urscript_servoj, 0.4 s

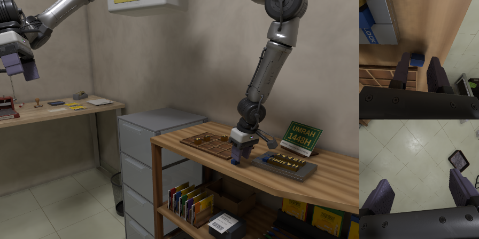R joints 46 21 -59 90 -120 82 -80, 518 -33 1203, 0 35 -94, 72 65 24, 94. L joints 7 65 -94 84 47 -11 -67, 65 454 903, -8 -19 -98, 92 -40 0, 32. Torso joints 716. Camera 889 738 1260, -81 -53 -26, -55 84 0
servoj([0.7954, 0.3635, -1.0280, 1.5736, -2.0895, 1.4371, -1.3891]) # right
rq_move(0) # right
servoj([0.1268, 1.1389, -1.6424, 1.4639, 0.8219, -0.1877, -1.1764]) # left
rq_move(169) # left
set_torso([0.716])

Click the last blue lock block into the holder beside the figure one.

servoj([0.1233, 1.1366, -1.6411, 1.4602, 0.8202, -0.1857, -1.1754]) # left
